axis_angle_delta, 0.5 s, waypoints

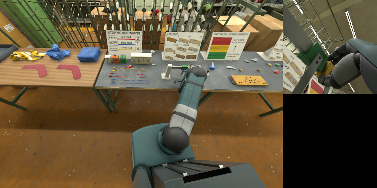R 644 -407 137, 81 -56 -16, 11 -12 99, 34, tips 15 21 124, 21 69 125, 4 71 125. Base. Camera 10 161 758, 55 -9 -83, -16 -99 0

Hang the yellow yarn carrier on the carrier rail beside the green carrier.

position: 1.1 5.3 0.0; rotation: 0.13 -0.07 0.99 4.6; gripper: 1.9; thumb: 0.2 2.6 -0.8; index: 0.0 -1.5 -0.4; middle: 0.1 -1.0 -0.3
base: 0.0 0.0 0.0
